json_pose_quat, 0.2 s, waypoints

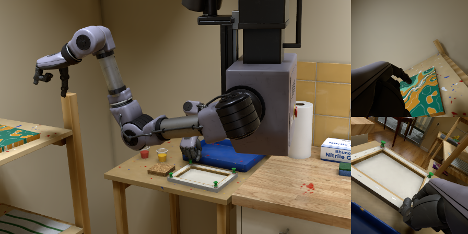R 367 -520 28, -17 -6 -98, 22 97 -9, 0, tips 35 65 102, 22 42 64, 5 40 64, -11 37 59, -27 36 54. L 632 169 521, 34 -6 -94, -94 -4 -34, 59, tips 15 4 124, 25 -97 125, 5 -43 74, -11 -40 66, -27 -38 60. Base. Camera -187 1418 837, 30 -91 -29, -95 -30 -4
{"right": {"position": [0.367, -0.520, 0.028], "rotation": [0.082, -0.113, -0.989, 0.037], "gripper": 0.000, "thumb": [0.035, 0.065, 0.102], "index": [0.022, 0.042, 0.064], "middle": [0.005, 0.040, 0.064], "ring": [-0.011, 0.037, 0.059], "little": [-0.027, 0.036, 0.054]}, "left": {"position": [0.632, 0.169, 0.521], "rotation": [0.098, -0.706, 0.686, -0.146], "gripper": 0.059, "thumb": [0.015, 0.004, 0.124], "index": [0.025, -0.097, 0.125], "middle": [0.005, -0.043, 0.074], "ring": [-0.011, -0.040, 0.066], "little": [-0.027, -0.038, 0.060]}, "base": [0.000, 0.000, 0.000]}

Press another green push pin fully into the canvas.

{"right": {"position": [0.366, -0.519, 0.022], "rotation": [0.082, -0.113, -0.989, 0.040], "index": [0.022, 0.042, 0.063], "middle": [0.005, 0.041, 0.064]}, "left": {"position": [0.632, 0.168, 0.521]}}
